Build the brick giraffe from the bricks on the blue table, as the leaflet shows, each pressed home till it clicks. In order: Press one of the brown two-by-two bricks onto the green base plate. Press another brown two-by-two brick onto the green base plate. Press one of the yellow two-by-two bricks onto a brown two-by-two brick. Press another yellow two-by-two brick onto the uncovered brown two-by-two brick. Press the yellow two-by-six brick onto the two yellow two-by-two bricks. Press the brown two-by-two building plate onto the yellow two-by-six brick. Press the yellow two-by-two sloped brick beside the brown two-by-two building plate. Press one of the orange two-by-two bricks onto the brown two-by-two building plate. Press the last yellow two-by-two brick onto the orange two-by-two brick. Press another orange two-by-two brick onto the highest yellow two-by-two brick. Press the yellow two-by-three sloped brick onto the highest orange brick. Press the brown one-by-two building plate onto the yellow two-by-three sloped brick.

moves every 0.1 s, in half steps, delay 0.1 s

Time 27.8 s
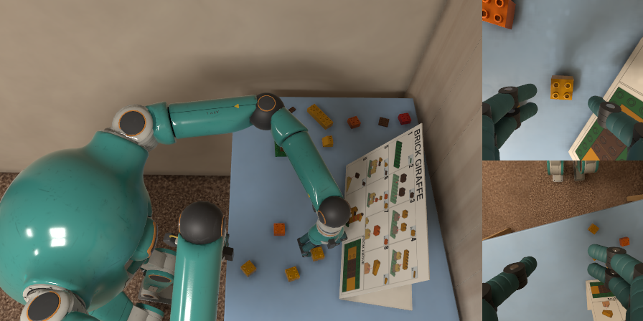C559 R476725320500600500523500597056t500463645i512535646m488535646e462701256 L543796357500600501597500523055t500537645i512464646m488465646e506728421

hold
hold
L500514498t500496500i500504500m500504500
L500528498t500495500m500505500
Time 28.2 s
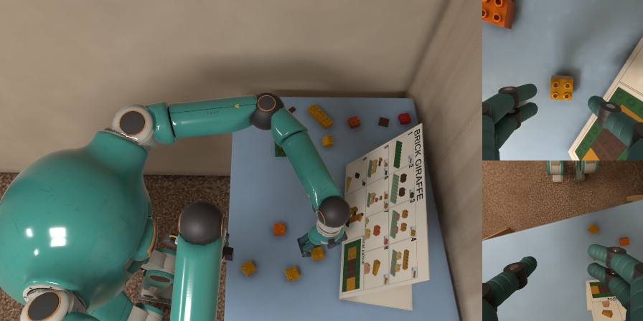C559 R476725320500600500523500597056t500463645i512535646m488535646e462701256 L543796357500600500597500523055t500537645i512464646m488465646e506728422

L500538498i500504500
L500540500t500495500i500504500m500505500
L500534500t500495500i500504500m500505500
L500524500t500495500i500504500
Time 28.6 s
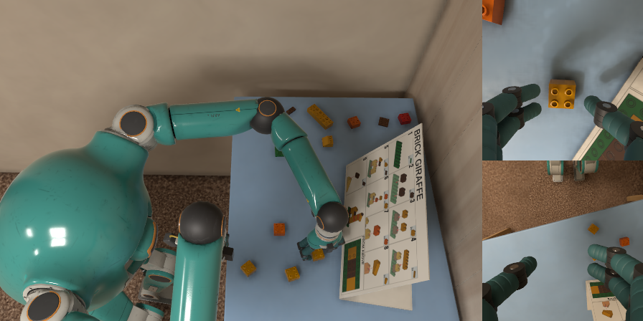C559 R476725320500600500523500597056t500463645i512535646m488535646e462701256 L543803357500600501597500523046t500532645i512468646m488469646e506732421

L498514500t500495500i500504500m500504500
Lt500495500i500504500m500504500
L500500500t500495500i500504500m500504500
Lt500495500i500504500m500504500
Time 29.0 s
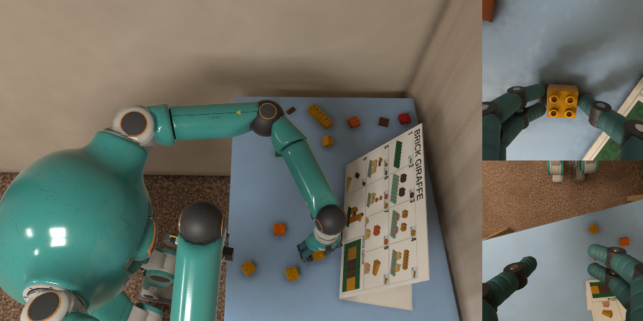C559 R476725320500600500523500597056t500463645i512535646m488535646e462701256 L543807357500600501597500523035t500526645i512473646m488475646e506734421

Lt500495500i500504500m500504500
Lt500501500i500504500m500499500
Lt500494498m500504499
Lt500482493i500512497m500514496
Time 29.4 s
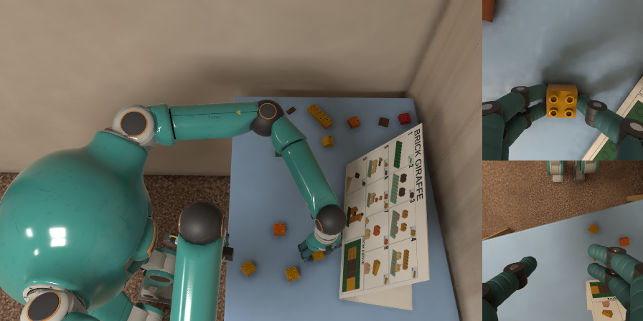C559 R476725320500600500523500597056t500463645i512535646m488535646e462701256 L543807357500600500597500523029t500523646i512476646m488476647e506734421

Lt500471486i500520492m500522492
Lt500470485i500523491m500524491
L500496500i500524490m500525490
L499476506i500524491
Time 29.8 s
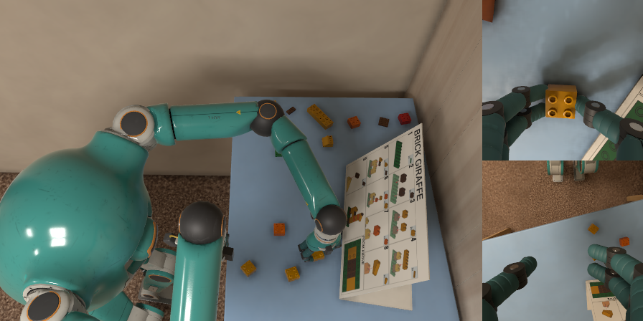C559 R476725320500600500523500597056t500463645i512535646m488535646e462701256 L543807357500600500597500523025t500520644i512477646m488477646e506734421

L498454516
L492448543500504500500
L485454570500506500500
L482464588500506500500
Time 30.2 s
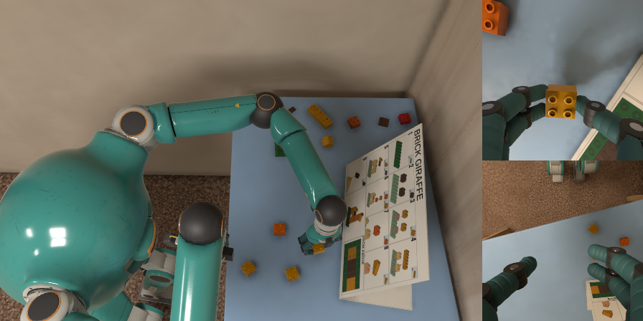C559 R476725320500600500523500597056t500463645i512535646m488535646e462701256 L542799362500600500598500521025t500520644i512477646m488478646e505729426

L481476594500506502500
L479486596500506502500
L479490598500506502500e460480582
L481492598500506502500e457478574
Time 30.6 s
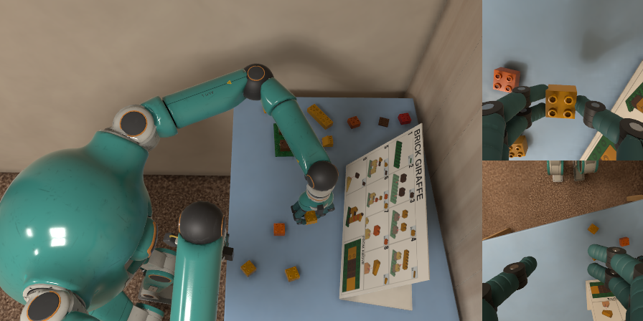C559 R476725320500600500523500597056t500463645i512535646m488535646e462701256 L538793382501600500599499517025t500520644i512477646m488478646e499724445

L481494598500506502500
L479496598500506500500
L481496596500506500500
L481496596500508502500
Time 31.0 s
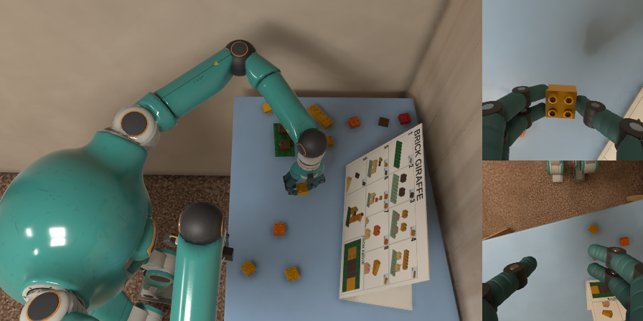C559 R476725320500600500523500597056t500463645i512535646m488535646e462701256 L534791404500600500599500512025t500520644i512477646m488478646e488720462

L479496598500506502500
L479496600500506500500
L481498596500506500500
L482502588500506502500
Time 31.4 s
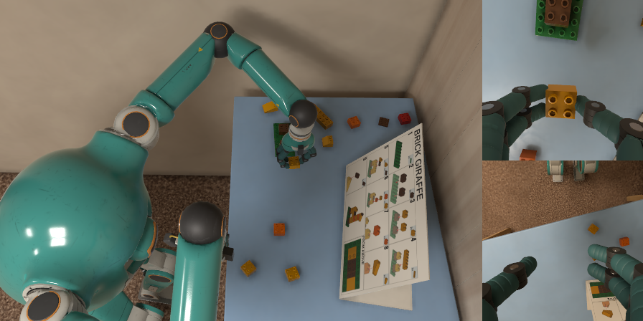C559 R476725320500600500523500597056t500463645i512535646m488535646e462701256 L529791425500600500600500507025t500520644i512477646m488478646e475717475

L484506582500506502500
L488512563502506500500
L490514545502506500500
L494510523500504500500
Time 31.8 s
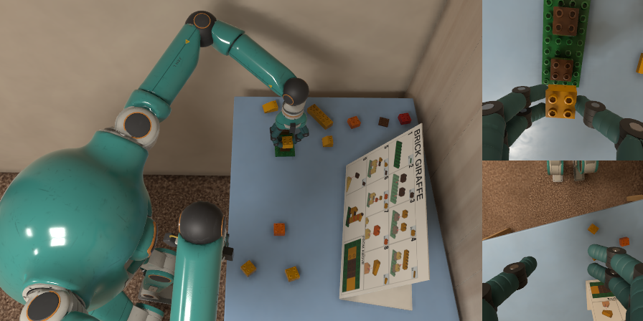C559 R476725320500600500523500597056t500463645i512535646m488535646e462701256 L526792443500600500600500502025t500520644i512477646m488478646e464714481

L499504506
hold
hold
L503512506502500504500
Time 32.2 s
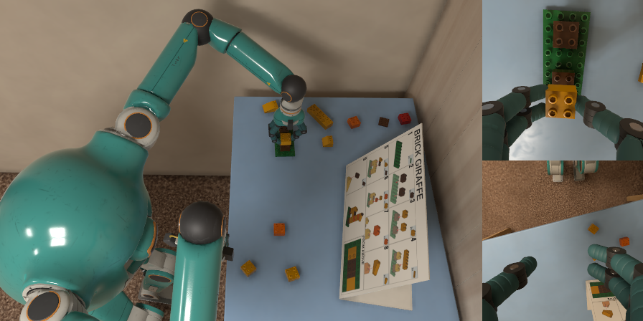C559 R476725320500600500523500597056t500463645i512535646m488535646e462701256 L525793446500600500600500501025t500520644i512477646m488478646e463714482

L503524512503502506500
L503526510
L502518504
L500508500500500500500
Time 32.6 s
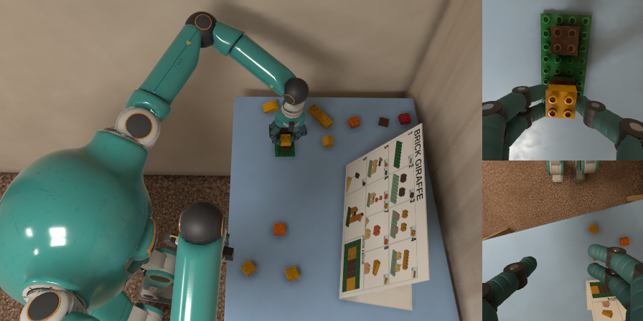C559 R476725320500600500523500597056t500463645i512535646m488535646e462701256 L526798447497600501600503500025t500520644i512477646m488478646e465715481

L500502500
hold
hold
L500504500
L498506500t500472487i500525490
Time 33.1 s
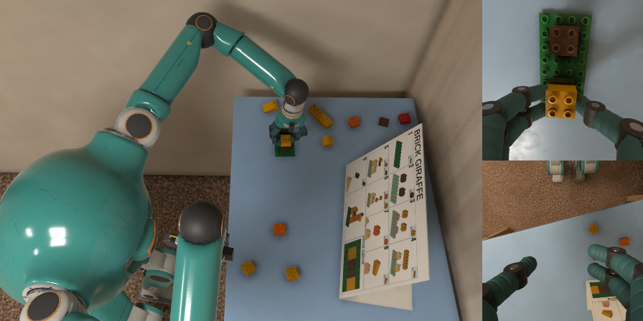C559 R476725320500600500523500597056t500463645i512535646m488535646e462701256 L526798447497600501600503500025t500520644i512477646m488478646e465716481

hold
hold
hold
L500504500
L500510500
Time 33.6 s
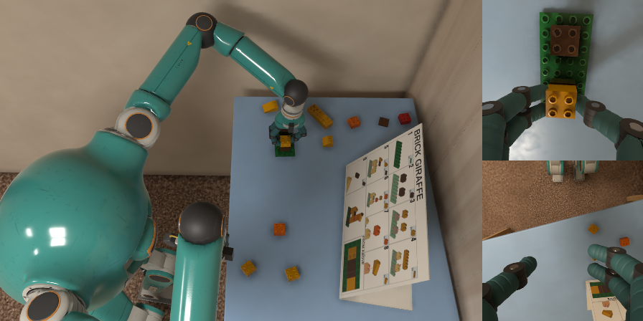C559 R476725320500600500523500597056t500463645i512535646m488535646e462701256 L526799447497600501600503500025t500520644i512477646m488478646e465716481

L500514500
L502514500
L502520500
L500520500
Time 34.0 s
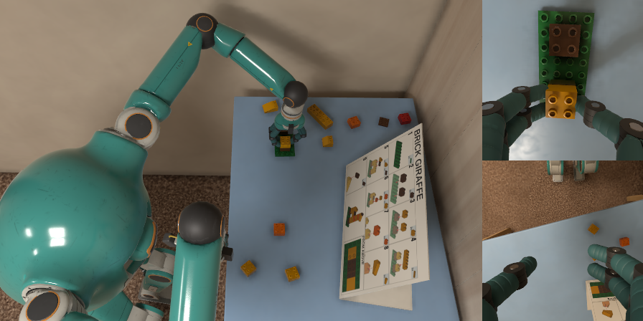C559 R476725320500600500523500597056t500463645i512535646m488535646e462701256 L526801447497600501600503500025t500520644i512477646m488478646e466716481

L500518500
Lt500471485i500523491
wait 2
L500512500t500485494i500513496m500513496
L500506500t500501500i500501500m500501500
L500504500t500502500i500499500m500499500
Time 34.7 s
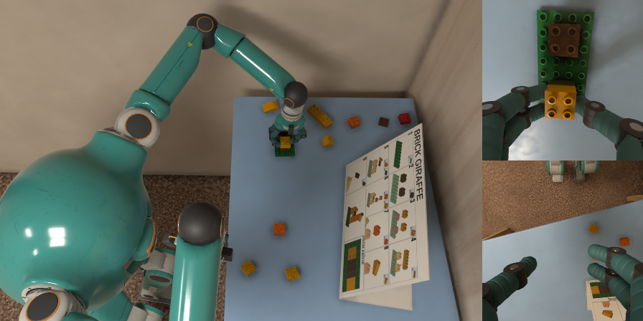C559 R476725320500600500523500597056t500463645i512535646m488535646e462701256 L526801447497600501600503500025t500519644i512477646m488477646e466717480

L500502500t500503500i500498500m500498500
Lt500503500i500497500m500497500
Lt500508501i500494500m500494500
Lt500508501
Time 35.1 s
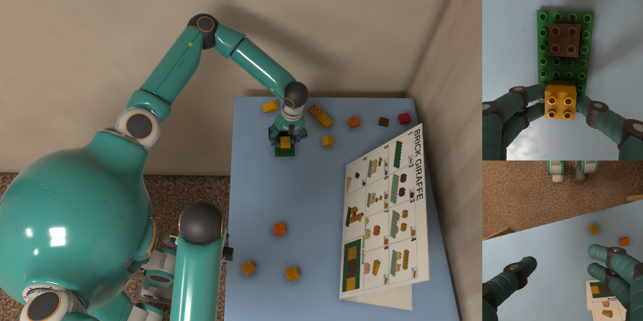C559 R476725320500600500523500597056t500463645i512535646m488535646e462701256 L526801448497600501600503500032t500523644i512474646m488474646e466717481

Li500497500m500497500
L500496500t500506500i500497500m500497500
L500474498t500507500i500495500m500495500
L497452488m500495500
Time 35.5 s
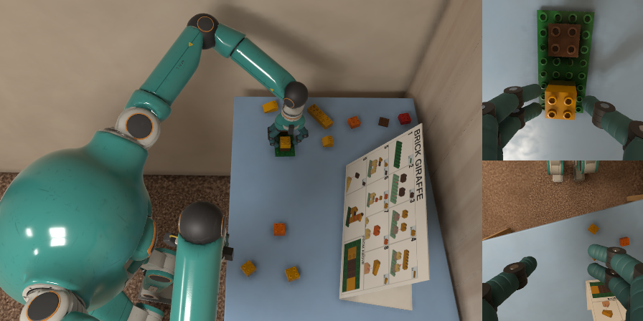C559 R476725320500600500523500597056t500463645i512535646m488535646e462701256 L526801448497600501600503500045t500531645i512469646m488469646e466717481

L486456455500492500500
L474474422500486500500
L471486404500482500500e523498486
L469494403500482500500
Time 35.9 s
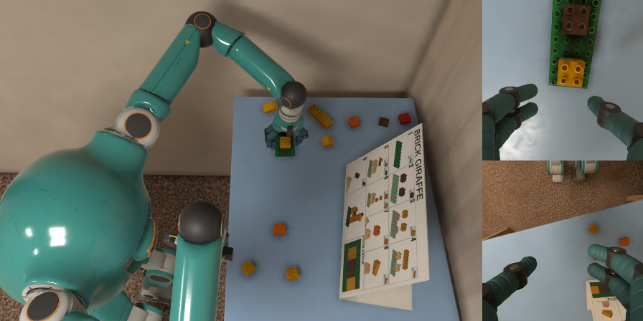C559 R476725320500600500523500597056t500463645i512535646m488535646e462701256 L523793438497600501600503505054t500536645i512465646m488465646e466715480

L469498403500482500500
L468500401500482500500
L469500403498482498500
L469500403498482500500
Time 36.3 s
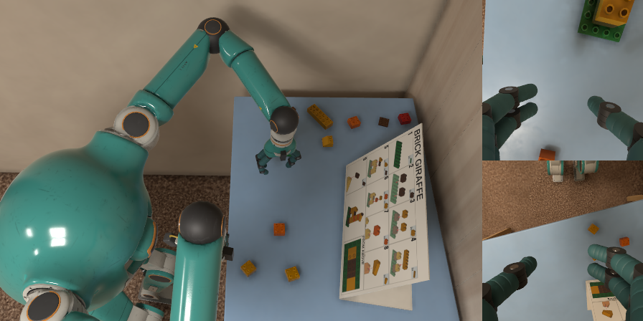C559 R476725320500600500523500597056t500463645i512535646m488535646e462701256 L516792417498600501598502519055t500536645i512465646m488465646e474717475

L469500403500482500500e557506446
L468500401500482500500e559506442
L468500401500482498500
L469502403500482498500
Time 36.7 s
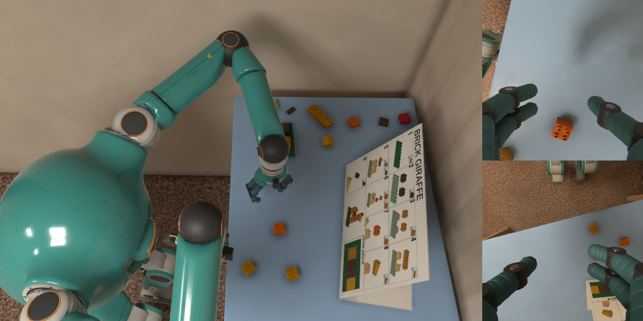C559 R476725320500600500523500597056t500463645i512535646m488535646e462701256 L509792395498600500595501532055t500536645i512465646m488465646e486719464

L469500403500482500500
L470500400500482500500e552510411
L470502400500482498500e545506407
L469504403500482498500e537508408
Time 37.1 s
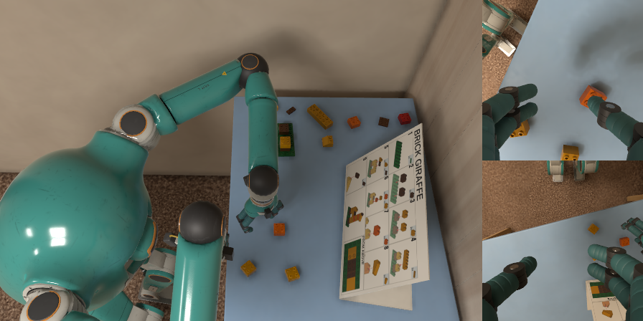C559 R476725321500600500523500597056t500463645i512535646m488535646e462701256 L502792373499600501590501544055t500536645i512465646m488465646e498722447

L471506408498482498500e529512409
L472512418498482500500e522514416
L480516436500482500500
L488514455500484498500
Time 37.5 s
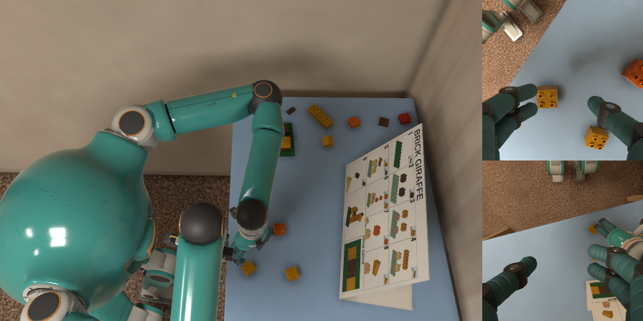C559 R476725320500600500523500597056t500463645i512535646m488535646e462702256 L495794353499600500583500556055t500536645i512465646m488465646e505725426

L492514479498490500500
hold
L500500500
hold
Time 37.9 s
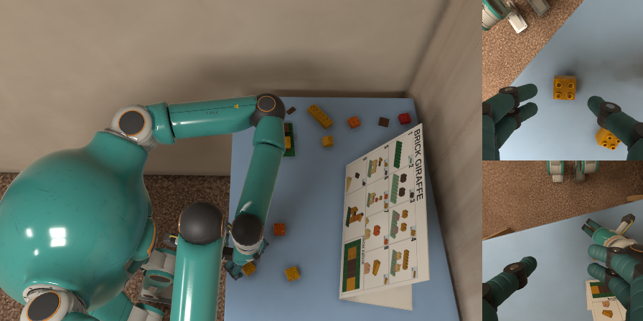C559 R476725320500600500523500597056t500463645i512535646m488535646e462701256 L493796347500600500578500563055t500536645i512465646m488465646e506726420

L500502500t500496500i500504500m500504500
L502514502m500505500
L504528504t500496500i500504500
L504536502t500496500i500504500m500505500
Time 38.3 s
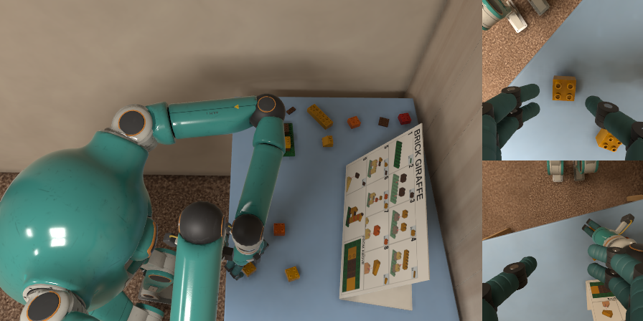C559 R476725320500600500523500597056t500463645i512535646m488535646e462701256 L494798347500600500578500563048t500533645i512468646m488468646e506727420

L502540500t500496500i500504500m500505500
L500534500t500496500i500504500
L498526500t500496500i500504500m500504500
L500512500t500496500i500504500m500504500
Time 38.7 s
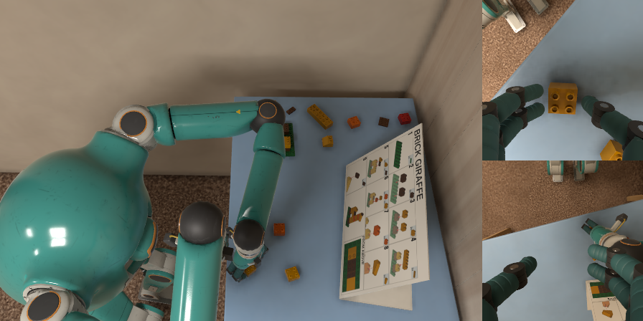C559 R476725320500600500523500597056t500463645i512535646m488535646e462701256 L494806347500600500578500563039t500529645i512472646m488473646e506732420

L500504500t500496500i500504500m500504500
Lt500496500i500504500m500504500
Lt500496500i500504500m500504500
Lt500496500i500504500m500504500
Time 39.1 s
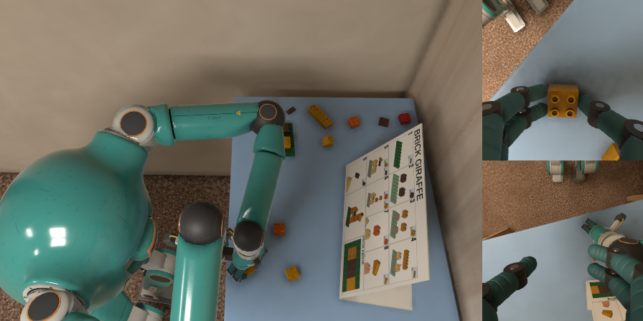C559 R476725320500600500523500597056t500463645i512535646m488535646e462701256 L494807347500600500578500563030t500524645i512476646m488477646e506733420

Lt500501500i500500501m500499500
Lt500489497i500507498m500508498
Lt500478491i500516494m500517494
Lt500469485i500524490m500524490
Lt500471486i500523491m500524490
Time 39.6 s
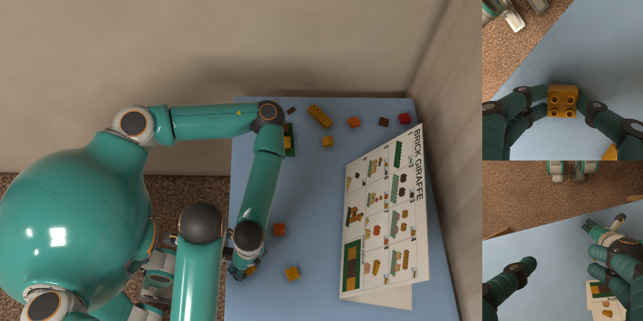C559 R476725320500600500523500597056t500463645i512535646m488535646e462701256 L494807347500600500578500563026t500521645i512478646m488479646e506733420

L500496502t500471486i500524491m500525490
L503474506
L506452516
L512446545502506500500
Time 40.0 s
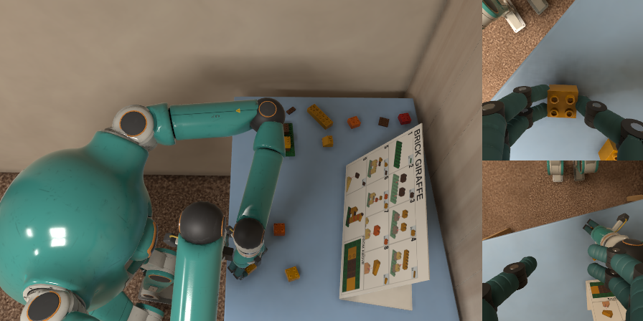C559 R476725320500600500523500597056t500463645i512535646m488535646e462701256 L494803348500600500578500563025t500521644i512479646m488479646e506732421

L519452577502514500500e483458578
L525468594500516500500e473468595
L527480598500516500500e464476604
L528488600500516502500
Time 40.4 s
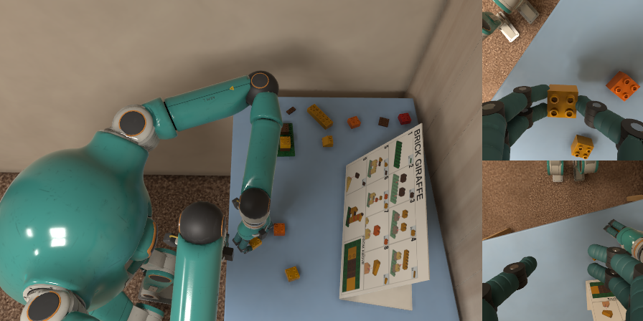C559 R476725320500600500523500597056t500463645i512535646m488535646e462702256 L499794365500600500584500555025t500521644i512479646m488479646e503724436

L526492600500516502500
L526496600500516500500
L528496602500516500500
L528496602502516500500
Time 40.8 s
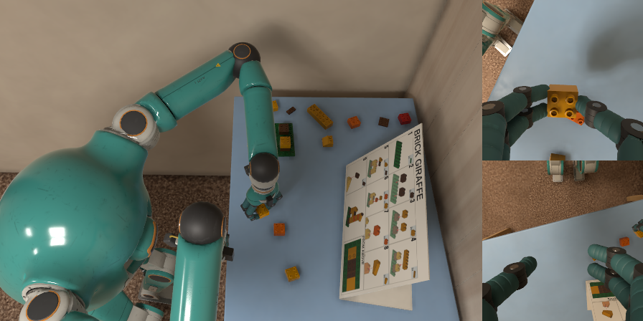C559 R476725320500600500523500597056t500463645i512535646m488535646e462701256 L505792387500600499590500544025t500521644i512479646m488479646e492720457

L528496600502516500500
L528496600500516500500
L528496600500516500500
L528496600502516500500
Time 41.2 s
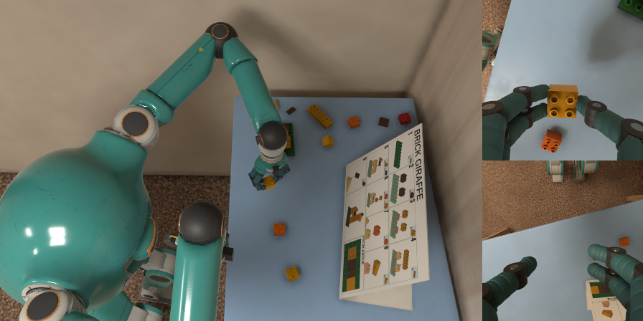C559 R476725320500600500523500597056t500463645i512535646m488535646e462701256 L511791409500600500594500533025t500521644i512479646m488479646e477717472

L528496600500516500500
L528496600500516500500
L528496602502516500500
L528498600502516500500
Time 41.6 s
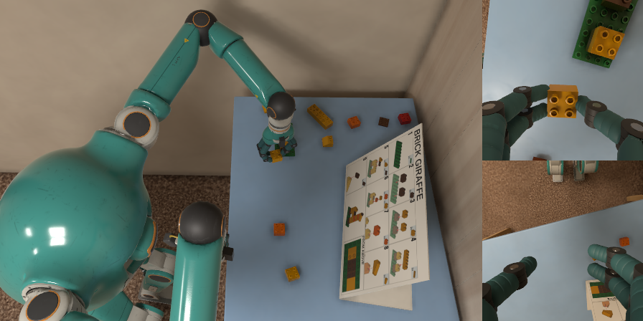C559 R476725320500600500523500597056t500463645i512535646m488535646e462701256 L517790432500600500598500521025t500521644i512479646m488479646e465713480

L527500598500516500500
L525502594500516500500
L522506586500516500500
L518514567500516500500
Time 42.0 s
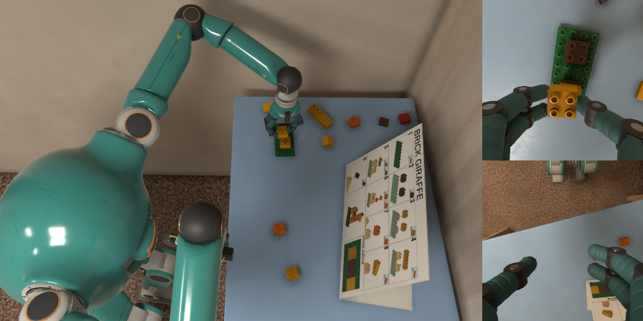C559 R476725320500600500523500597056t500463645i512535646m488535646e462701256 L523791453500600500600500510025t500521644i512479646m488479646e458711483

L513516547502516500500
L506512526
hold
L500500500500500498500
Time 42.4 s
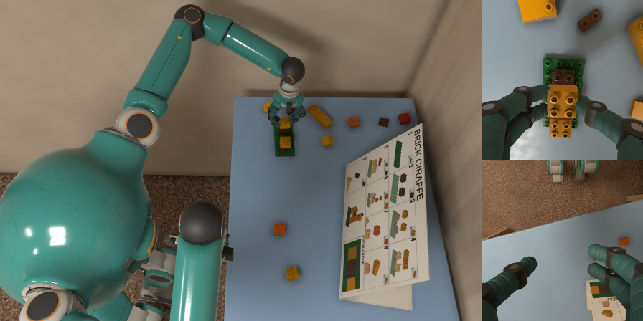C559 R476725320500600500523500597056t500463645i512535646m488535646e462701256 L525793462500600500600500501025t500521644i512479646m488479646e458712484

hold
hold
L501512508500502502500
L501522514498504504500
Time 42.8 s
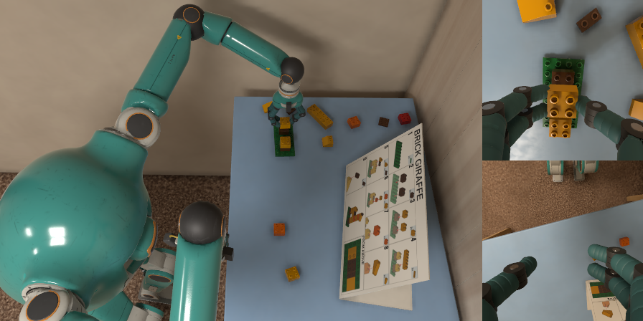C559 R476725320500600500523500597056t500463645i512535646m488535646e462701256 L525793462500600500600500501025t500521644i512479646m488479646e457712484

L499522510
L498518504
hold
hold
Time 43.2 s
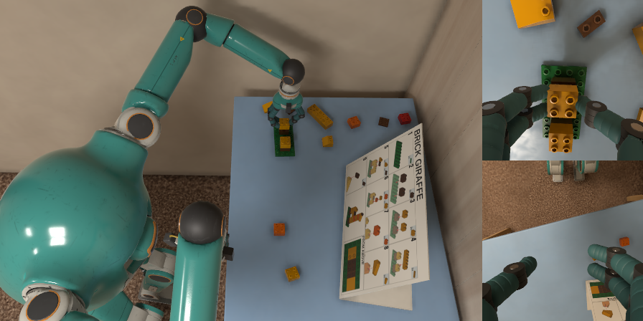C559 R476725320500600500523500597056t500463645i512535646m488535646e462701256 L525798464499600499600501499025t500521644i512479646m488479646e458713483

hold
L502504500
L502506498
hold
hold
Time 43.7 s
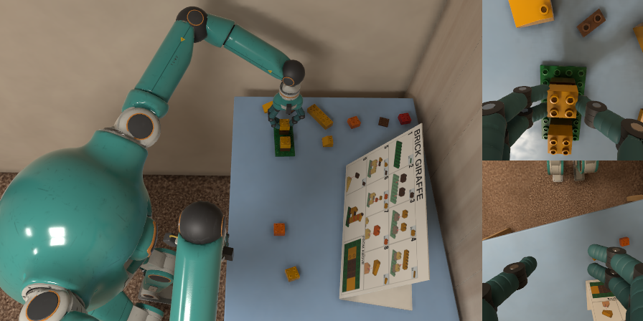C559 R476725320500600500523500597056t500463645i512535646m488535646e462701256 L525799464499600499600501499025t500521644i512479646m488479646e459713483

hold
L498502502
hold
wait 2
L500504500
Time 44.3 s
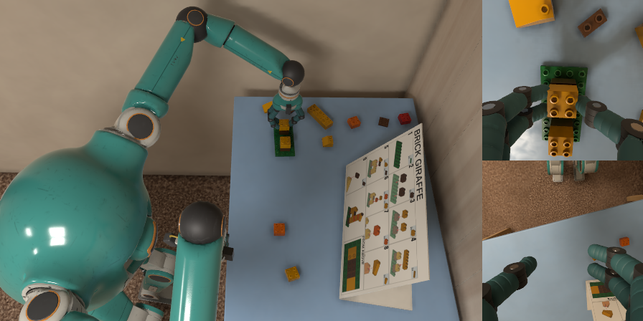C559 R476725320500600500523500597056t500463645i512535646m488535646e462701256 L525799464499600499600501499025t500521644i512479646m488479646e459713483

L500508500
L500512500
L500516500
L500520500
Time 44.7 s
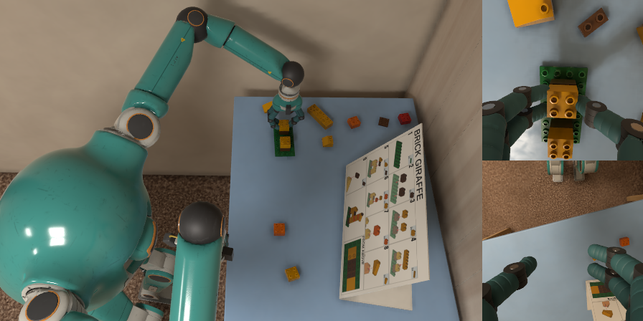C559 R476725320500600500523500597056t500463645i512535646m488535646e462701256 L525800464499600499600501499025t500521644i512479646m488479646e459714483

L500520500
L500518500
hold
L500518500
hold
Lt500478491i500518494m500519494
L500512500t500492498i500506499m500507499
L500508500t500501500i500499500m500499500
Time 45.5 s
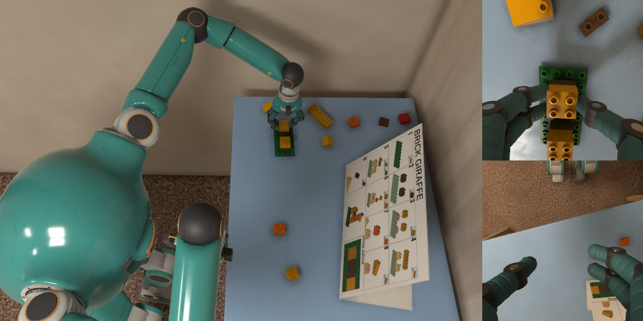C559 R476725320500600500523500597056t500463645i512535646m488535646e462701256 L525801464499600500600501499025t500521644i512478646m488479646e459714483

L500504500t500502500i500498500m500498500
Lt500503500i500497500m500497500
L500500500t500504500i500497500m500497500
Lt500507500i500494500m500494500
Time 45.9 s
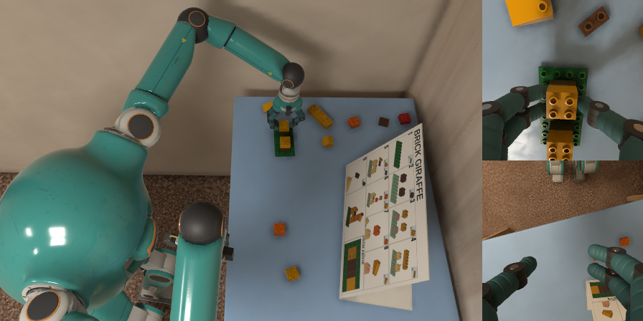C559 R476725320500600500523500597056t500463645i512535646m488535646e462701256 L525801464498600499600501499032t500524645i512475646m488475646e459714483

Lt500506501
hold
L500496500t500505501i500496500m500496500
L502472500t500507500i500494500m500494500
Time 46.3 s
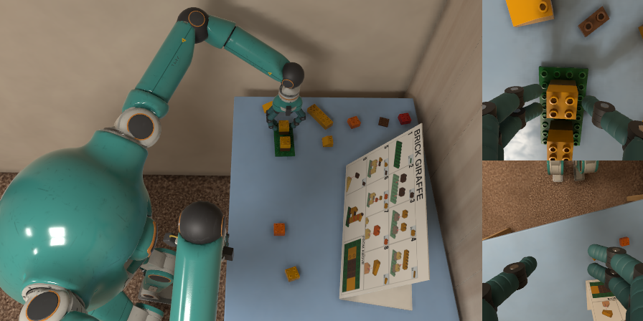C559 R476725320500600500523500597056t500463645i512535646m488535646e462701256 L525801464499600499600501499043t500530645i512470646m488470647e459714483

L508450503500498500500
L525456512500486500500m500496500
L544476518500472500500
L554490523502466500500
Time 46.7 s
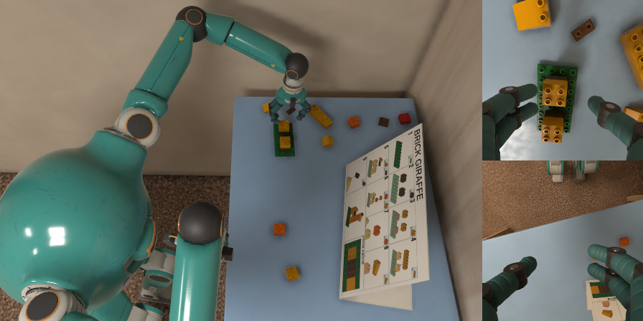C559 R476725320500600500523500597056t500463645i512535646m488535646e462701256 L529792465499600499600501507055t500537645i512465646m488465646e459713483

L557496525502466500500
L557500525502466498500
L554502523502468498500
L550504521502468498500
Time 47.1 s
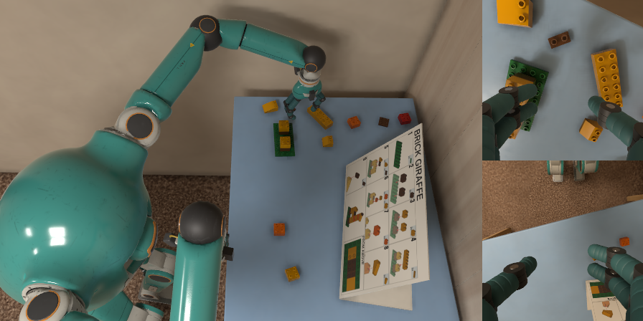C559 R476725320500600500523500597056t500463645i512535646m488535646e462701256 L541792471499600499595501532055t500537645i512464646m488464646e467717480

L546506520502466500500
L542508518502466500500
L534510515502466498500
L523514510502466498500
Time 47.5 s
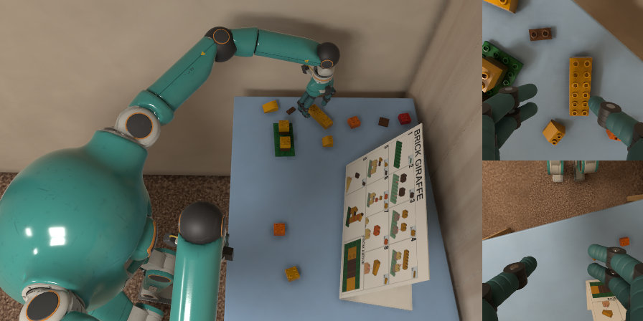C559 R476725320500600500523500597056t500463645i512535646m488535646e462701256 L551793475499600500584501555055t500537645i512464646m488464646e476723474

L517516506502468498500
L508512503500482500500e509502491
L502504502500494500500
hold
